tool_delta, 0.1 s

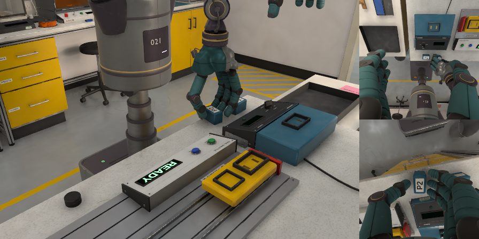R 111 510 1027, 0 100 0, 83 0 55, 54, tips 0 -42 231, 37 40 234, 0 40 234, -37 39 235. L 354 161 1055, 0 100 0, -70 0 -72, 202, tips 0 120 232, 37 -117 234, 0 -117 234, -37 -117 234. Camera 558, 0 47 88, 100 1 0

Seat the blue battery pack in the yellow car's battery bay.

R500500500500500500491t500504500i500495500m500495500r500495500
